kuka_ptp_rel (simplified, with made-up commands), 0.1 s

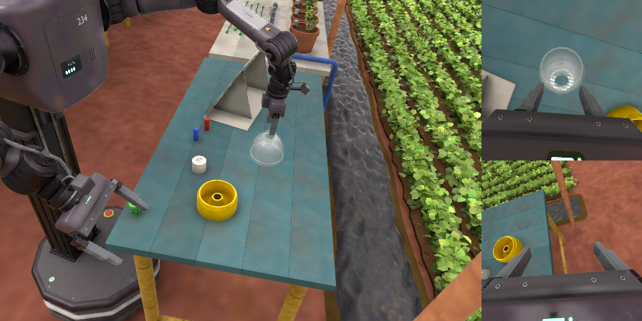R joints 35 107 -48 135 -28 -10 -61, 466 -316 230, 67 21 -71, 10 -98 -20, 110. L joints 101 33 -119 62 -73 19 -39, 603 302 135, 0 0 -100, 37 -93 0, 62. Torso joints 751. Base. Camera 763 -652 802, -19 73 -66, 94 33 10

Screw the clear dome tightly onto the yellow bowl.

; hold
